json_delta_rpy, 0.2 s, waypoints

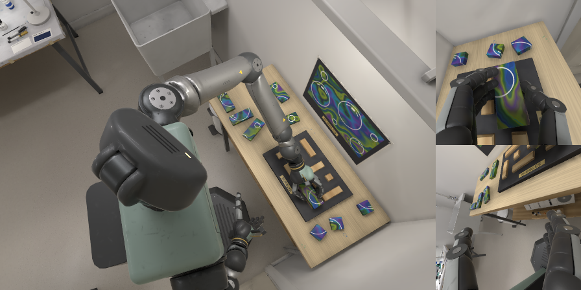R 240 -19 104, 44 72 -53, 33 -68 -66, 126, tips 0 -75 145, 23 74 147, 0 74 147, -23 74 147. L 507 -34 71, 22 -73 -64, -96 -5 -28, 38, tips 0 30 145, 23 -26 146, 0 -25 146, -23 -30 147. Base. Camera 184 -127 1221, 1 34 -94, 96 -27 -9

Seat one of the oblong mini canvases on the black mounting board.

{"right": {"position": {"x": -0.1, "y": 0.1, "z": 0.0}, "rotation": {"roll": -0.1, "pitch": 0.0, "yaw": 0.0}}, "left": {"position": {"x": 0.1, "y": -6.3, "z": -1.8}, "rotation": {"roll": 0.0, "pitch": 0.1, "yaw": -2.5}, "grip": 0.28, "thumb": {"thumb_x": 0.0, "thumb_y": -4.0, "thumb_z": -1.0}, "index": {"index_x": 0.0, "index_y": -0.2, "index_z": 0.0}, "middle": {"middle_x": 0.0, "middle_y": -0.3, "middle_z": 0.0}, "ring": {"ring_x": 0.0, "ring_y": 5.0, "ring_z": -1.0}}, "base": {"forward": 0.1, "left": 0.0, "turn_left": 0.0}}
